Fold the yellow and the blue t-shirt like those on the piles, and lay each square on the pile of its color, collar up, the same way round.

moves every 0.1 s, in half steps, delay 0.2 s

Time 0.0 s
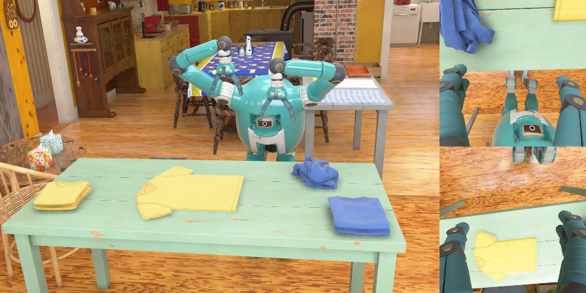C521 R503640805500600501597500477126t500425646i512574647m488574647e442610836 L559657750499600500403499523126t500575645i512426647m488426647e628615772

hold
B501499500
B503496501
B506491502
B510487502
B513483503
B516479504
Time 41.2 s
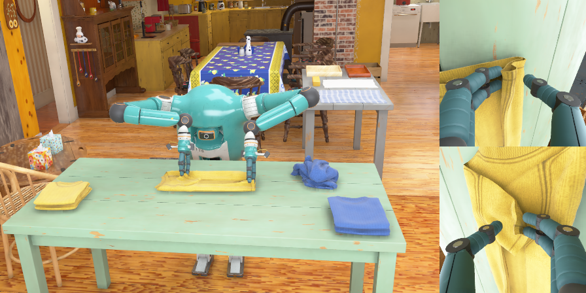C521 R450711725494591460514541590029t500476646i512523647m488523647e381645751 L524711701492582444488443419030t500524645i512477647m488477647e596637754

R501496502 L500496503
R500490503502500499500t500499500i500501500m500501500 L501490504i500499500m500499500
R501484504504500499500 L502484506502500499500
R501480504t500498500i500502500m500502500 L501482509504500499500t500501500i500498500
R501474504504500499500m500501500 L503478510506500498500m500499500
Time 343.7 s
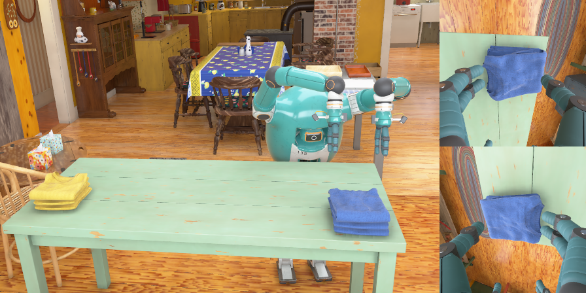C521 R601661652495595469515531594085t500448646i512550647m488550647e555606727 L644661645495595470485469406084t500551646i512450647m488450647e685624724

done
